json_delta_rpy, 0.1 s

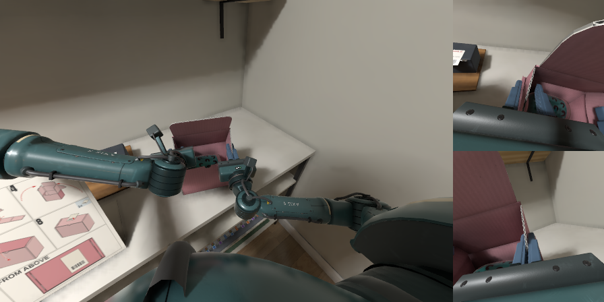R 500 -143 977, 99 -7 12, -7 -100 -4, 3. L 507 36 996, 89 -1 -45, 0 -100 2, 28. Base. Head -15 41. Camera 110 -22 1320, 72 -20 -66, -27 -96 0

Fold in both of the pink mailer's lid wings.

{"right": {"grip": 0.03}, "left": {"position": {"x": -1.3, "y": 0.2, "z": 1.1}}}
